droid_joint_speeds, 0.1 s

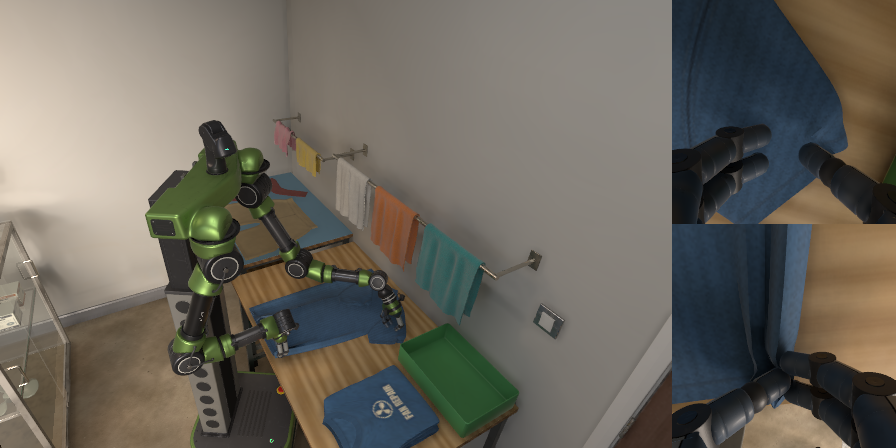R joints -32 -30 124 37 -93 92, 210 -73 32, 2 -5 -100, 53 -85 6, 0, tips 0 -4 140, 12 6 144, -12 6 144. L joints -10 23 71 23 -55 137, 674 85 54, 12 4 -99, 71 -70 6, 20, tips 0 19 145, 12 -18 147, -12 -18 147. Torso joints 657. Base. Camera 461 -1145 1349, -3 84 -54, 100 5 3

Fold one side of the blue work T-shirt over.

[0.00, 0.00, 0.00, 0.00, 0.00, 0.00, 1.00, 0.000, 0.000, 0.000, 0.000, 0.000, 0.000, 0.000, 0.000, 0.000, -0.03, 0.09, -0.14, 0.00, -0.09, -0.01, 0.75, 0.000, -0.016, -0.001, 0.000, 0.019, -0.001, 0.000, 0.019, -0.002, 0.000, 0.000, 0.000, 0.00]
